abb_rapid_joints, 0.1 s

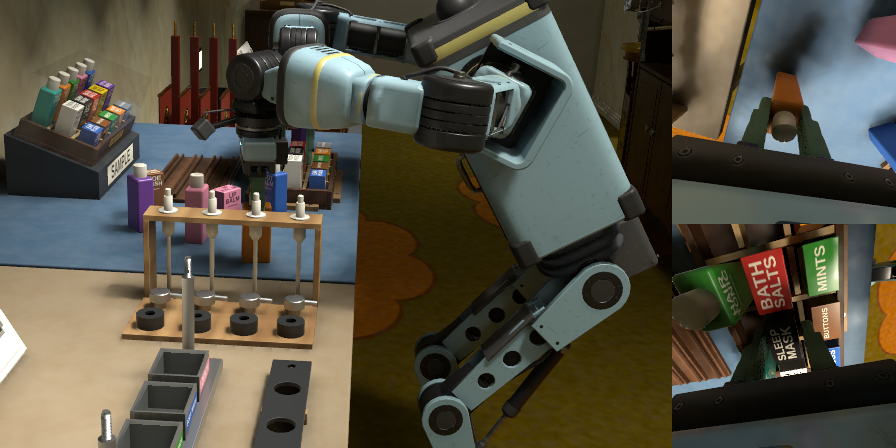R joints 128 6 -90 99 97 -89 3, 416 51 74, 0 0 -100, -100 0 0, 40. L joints 144 76 -109 109 -83 92 43, 448 428 81, -1 0 -100, 18 -98 0, 29. Torso joints 359. Base. Camera 298 1829 525, 2 -95 -31, -100 -3 4
T_ROB_R: MoveAbsJ [127.7,6.2,-90.3,99.4,97.3,-89.2,3.1], vmax, fine, tool0;
T_ROB_R: g_MoveTo 39.7;
T_ROB_L: MoveAbsJ [144.2,76.2,-108.9,109.5,-83.1,92.5,42.7], vmax, fine, tool0;
T_ROB_L: g_MoveTo 29.5;
Set_torso [359.1];
Set_base [0.0,0.0,0.0];

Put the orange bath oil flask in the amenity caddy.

T_ROB_R: MoveAbsJ [129.4,6.3,-88.2,99.0,99.3,-91.2,2.6], vmax, fine, tool0;
T_ROB_L: MoveAbsJ [145.4,76.2,-107.3,109.3,-81.9,94.5,42.8], vmax, fine, tool0;
T_ROB_L: g_MoveTo 23.5;
Set_base [0.2,0.0,0.0];
